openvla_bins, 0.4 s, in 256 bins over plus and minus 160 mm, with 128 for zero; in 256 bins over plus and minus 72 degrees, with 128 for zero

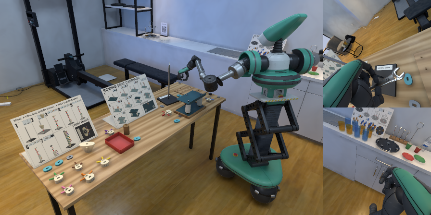R 1087 -381 2257, -27 70 66, 64 -38 67, 34, tips 16 13 110, 15 80 110, 6 44 74, -10 40 66, -21 39 60. L 176 -225 1957, -3 92 39, 96 14 -26, 3, tips 18 -33 107, 20 -57 109, 7 -45 63, -10 -43 56, -22 -42 51. Base. Camera 940, 1 -87 -49

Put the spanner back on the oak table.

128 128 128 128 128 128 90 128 128 128 128 128 128 128 128 128 128 128 128 128 128 128 128 128 128 128 128 128 0 128 128 128 128 128 128 128 128 128 128 128 128 128 128 128 177 123 113
